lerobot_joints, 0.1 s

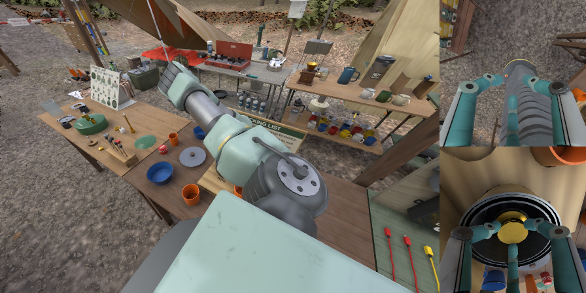R joints 101 20 127 120 88 67 -26, 262 -506 86, 13 5 -99, 70 71 12, 46, tips 0 -31 145, 29 13 146, -26 16 144. L joints 120 67 -93 123 -114 131 -19, 352 332 383, 0 0 -100, 86 -50 0, 40, tips 0 28 147, 24 -14 147, -24 -14 147. Torso joints 415. Base. Head -59 45. Camera 65 -67 673, 36 -61 -71, -86 -51 0
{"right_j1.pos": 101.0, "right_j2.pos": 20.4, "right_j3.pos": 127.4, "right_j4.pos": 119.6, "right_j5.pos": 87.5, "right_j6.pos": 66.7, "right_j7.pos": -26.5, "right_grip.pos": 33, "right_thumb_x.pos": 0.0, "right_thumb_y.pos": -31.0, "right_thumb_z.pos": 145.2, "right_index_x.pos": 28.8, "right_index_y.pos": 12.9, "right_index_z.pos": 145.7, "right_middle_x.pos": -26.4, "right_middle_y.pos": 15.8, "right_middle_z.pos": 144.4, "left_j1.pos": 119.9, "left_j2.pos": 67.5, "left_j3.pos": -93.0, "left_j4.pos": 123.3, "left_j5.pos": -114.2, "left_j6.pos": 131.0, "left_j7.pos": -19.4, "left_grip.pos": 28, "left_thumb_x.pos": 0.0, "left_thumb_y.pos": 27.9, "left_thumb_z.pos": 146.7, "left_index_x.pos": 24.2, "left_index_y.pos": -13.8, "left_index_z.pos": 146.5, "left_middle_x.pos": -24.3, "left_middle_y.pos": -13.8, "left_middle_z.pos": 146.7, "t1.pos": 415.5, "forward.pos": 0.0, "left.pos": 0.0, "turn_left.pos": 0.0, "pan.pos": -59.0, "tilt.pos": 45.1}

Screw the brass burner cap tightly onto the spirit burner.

{"right_j1.pos": 99.1, "right_j2.pos": 17.7, "right_j3.pos": 128.6, "right_j4.pos": 122.0, "right_j5.pos": 95.1, "right_j6.pos": 65.7, "right_j7.pos": 5.9, "right_grip.pos": 22, "right_thumb_x.pos": 0.0, "right_thumb_y.pos": -18.1, "right_thumb_z.pos": 141.2, "right_index_x.pos": 9.8, "right_index_y.pos": 6.1, "right_index_z.pos": 138.8, "right_middle_x.pos": -9.8, "right_middle_y.pos": 5.6, "right_middle_z.pos": 139.3, "left_j1.pos": 119.9, "left_j2.pos": 67.2, "left_j3.pos": -93.0, "left_j4.pos": 123.1, "left_j5.pos": -114.2, "left_j6.pos": 131.1, "left_j7.pos": -19.4, "left_grip.pos": 28, "left_thumb_x.pos": 0.0, "left_thumb_y.pos": 27.5, "left_thumb_z.pos": 146.7, "left_index_x.pos": 24.3, "left_index_y.pos": -14.3, "left_index_z.pos": 147.1, "left_middle_x.pos": -24.5, "left_middle_y.pos": -14.0, "left_middle_z.pos": 147.1, "t1.pos": 414.9, "forward.pos": 0.2, "left.pos": 0.0, "turn_left.pos": 0.0, "pan.pos": -59.0, "tilt.pos": 45.1}
